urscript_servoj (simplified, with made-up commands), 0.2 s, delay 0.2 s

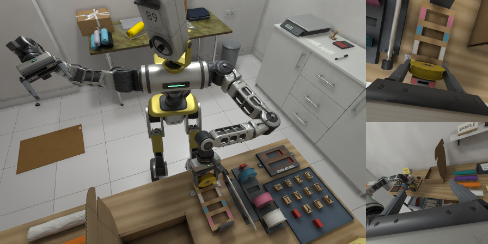R joints 117 127 -58 110 -35 87 -21, 200 -430 428, 77 56 -29, 55 -82 -13, 110. L joints 75 29 -82 110 -121 95 90, 447 85 72, 31 7 -95, 22 -98 0, 79. Torso joints 365. Base. Camera 787 -74 854, -65 10 -75, 14 99 1
right: servoj([2.0507, 2.2249, -1.0169, 1.9272, -0.6097, 1.5256, -0.3644])
right: rq_move(0)
left: servoj([1.3011, 0.5081, -1.4291, 1.9200, -2.1109, 1.6629, 1.5766])
left: rq_move(72)
set_torso([0.365])
set_base([0.000, 0.000, 0.0000])

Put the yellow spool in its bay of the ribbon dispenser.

left: servoj([1.2953, 0.5091, -1.4327, 1.9184, -2.1175, 1.6576, 1.5756])
left: rq_move(81)
set_base([0.000, 0.000, 0.0003])
